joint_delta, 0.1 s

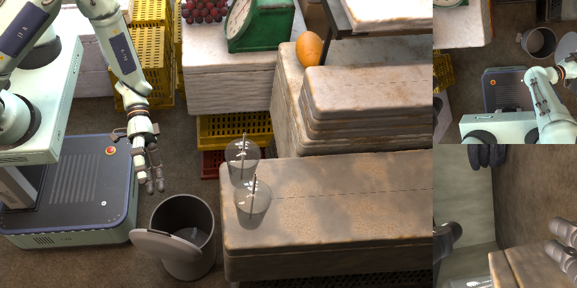R joints -37 57 -30 130 -103 82 -21, 468 -378 827, 15 -95 -28, 8 29 -95, 102, tips 0 -63 177, 15 61 178, -15 62 178. L joints -45 34 -13 52 -59 133 72, 532 1 1210, 0 0 -100, 0 -100 0, 152, tips 0 92 177, 15 -91 178, -15 -91 178. Torso joints 397. Camera 632 -864 1649, 2 58 -81, 100 -6 -2

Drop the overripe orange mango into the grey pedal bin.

R503505502499499499506499t500501500i500500500m500500500 L501495503514509484513500 T525
